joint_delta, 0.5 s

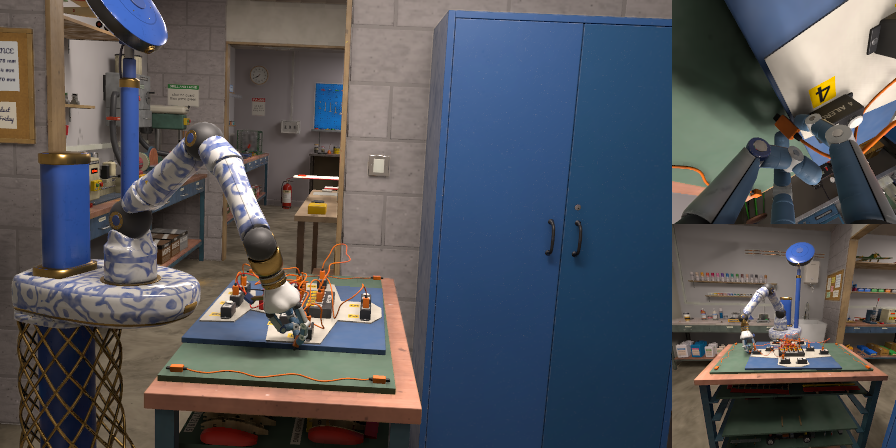R joints 7 44 -15 96 50 43 -108, 596 -85 47, 26 29 -92, 55 74 39, 23, tips 0 28 102, 18 11 149, -9 2 146. Torso joints 572. Base. Camera 1186 -1442 555, -34 93 -15, 93 35 4

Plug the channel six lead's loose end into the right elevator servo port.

R497506499499499491501486t500500498i490485494m509505497 B500500500
